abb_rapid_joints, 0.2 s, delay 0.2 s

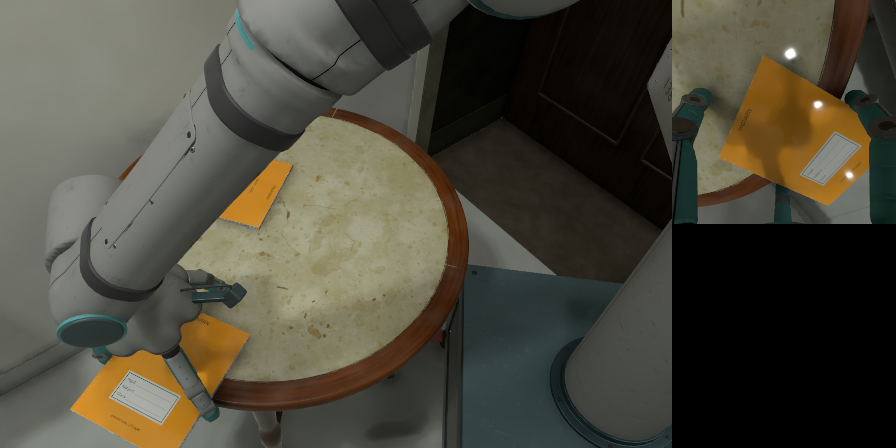R joints -19 76 13 51 -4 43 -50, 667 137 521, -2 -6 -100, 31 95 -6, 178, tips 0 -106 179, 84 45 182, -83 45 182. Camera 404 434 1198, 10 -62 -77, -99 -15 0
MoveAbsJ [-19.1,76.1,12.5,50.5,-4.1,43.0,-50.1], vmax, fine, tool0;
g_MoveTo 177.7;
Set_thumb [0.0,-106.1,179.3];
Set_index [84.1,45.2,181.9];
Set_middle [-83.0,44.9,182.2];

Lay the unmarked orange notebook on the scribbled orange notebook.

MoveAbsJ [-19.0,75.3,12.7,51.2,-4.1,43.0,-50.1], vmax, fine, tool0;
g_MoveTo 162.0;
Set_thumb [0.0,-105.5,178.9];
Set_index [70.0,42.6,185.2];
Set_middle [-68.5,40.2,185.9];
